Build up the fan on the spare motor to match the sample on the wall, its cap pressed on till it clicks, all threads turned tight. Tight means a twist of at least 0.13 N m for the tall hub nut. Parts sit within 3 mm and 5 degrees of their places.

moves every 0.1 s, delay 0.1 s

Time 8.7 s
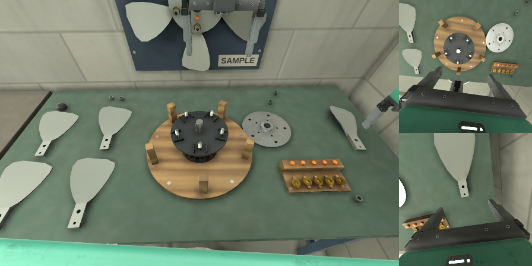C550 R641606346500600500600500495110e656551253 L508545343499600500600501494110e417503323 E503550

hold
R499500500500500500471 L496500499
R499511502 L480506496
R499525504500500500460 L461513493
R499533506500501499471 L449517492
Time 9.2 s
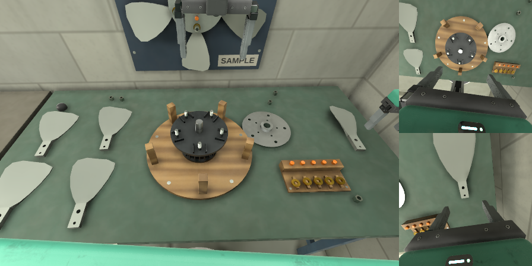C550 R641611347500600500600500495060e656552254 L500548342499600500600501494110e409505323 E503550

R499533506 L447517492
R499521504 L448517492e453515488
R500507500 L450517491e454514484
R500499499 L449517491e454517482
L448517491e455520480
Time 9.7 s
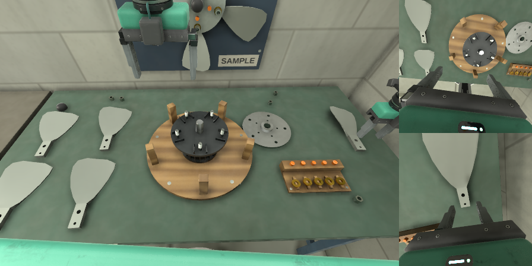C550 R641621349500600500600500494052e656554257 L474558338500600500600500494110e383514315 E503550

L448517492e457519477
L448518492
R499499499 L449517492
L449517492
L448517492e462524466
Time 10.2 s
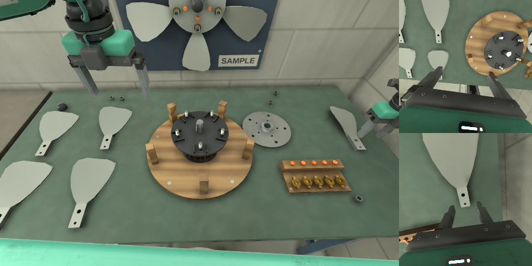C550 R641621349500600500600500494052e656554257 L447567335500600500600500494110e361525301 E503550

L448518492e466523464
L449518492e468523462
L449517492
L449517492
L449517492
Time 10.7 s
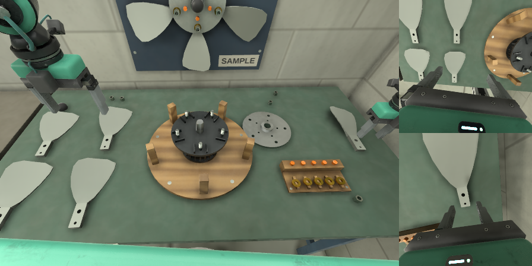C550 R641621349500600500600500494052e656554257 L421576332500600500600500494110e344538281 E503550

L449517491
L452516492
L468511494
L487504497
hold
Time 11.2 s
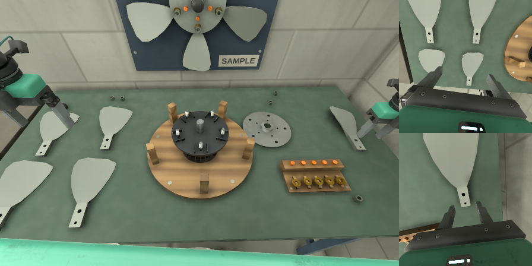C550 R642621349500600500600500494052e657554257 L402583329500600500600500494110e338548265 E503550

hold
hold
hold
hold
L500498498
hold
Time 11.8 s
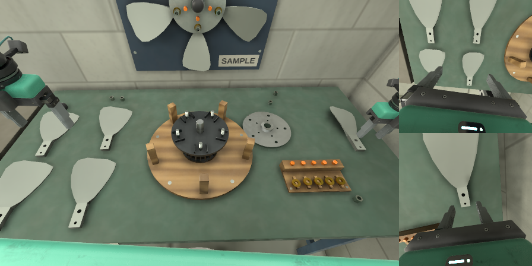C550 R642621349500600500600500494052e656554257 L402583329500600500600500494110e338548265 E503550

hold
hold
R498513494501499500500
R496527489
R497533490
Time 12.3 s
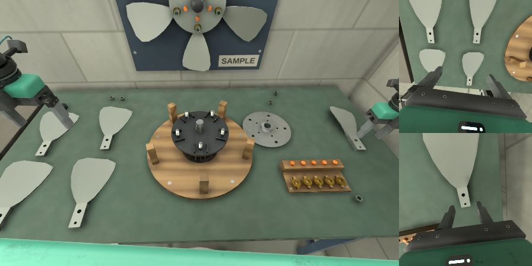C550 R641625348500600500600500495052e657555255 L402583329500600500600500494110e338548264 E503550

R498527495
R499516499
R500506499
R500500499500500500500
hold
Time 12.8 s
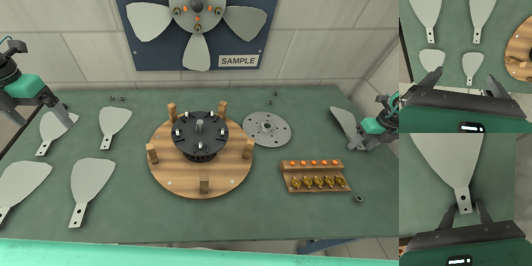C550 R640635346500600500600500495052e657557256 L402583329500600500600500494110e338548264 E503550

R500499499500500500460
R500499500500500500460
R499499500500500500463
R499499499
hold
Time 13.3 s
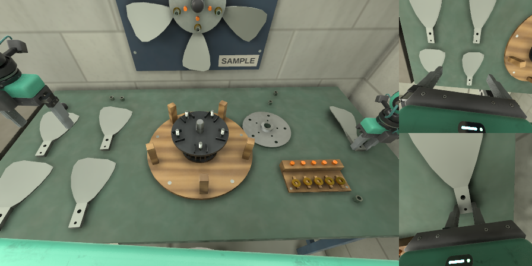C550 R640635346500600500600500495030e656557256 L402583329500600500600500494110e338548265 E503550

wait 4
R501499499
hold
hold
hold
R500490499
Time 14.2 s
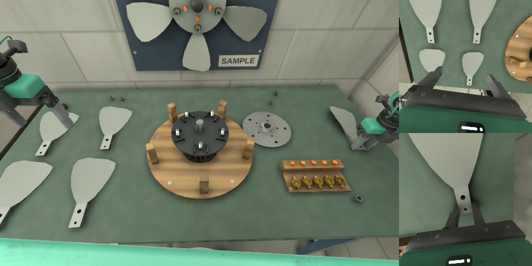C550 R641635346500600500600500495030e656557256 L402583329500600500600500494110e338548265 E503550

R498479499
R490465500500501500500e500491499 Le500500501
R480459500500502500500e499490503
R465466501500504500500e498492508
R453478501500505500500e496496515
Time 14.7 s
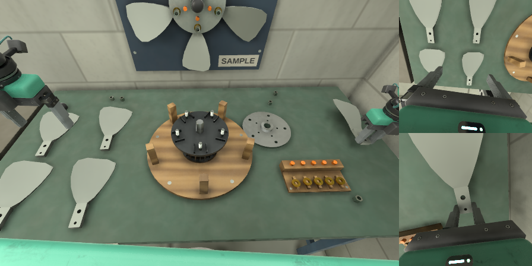C550 R635620347500600500600500493030e656553256 L402583329500600500600500494110e338548265 E503550

R447486502500506500500e495495518
R446487502500506500500e493495523
R446486501500506500500e492493524
R447486501500506501500 Le500497500
R446486501500506501500
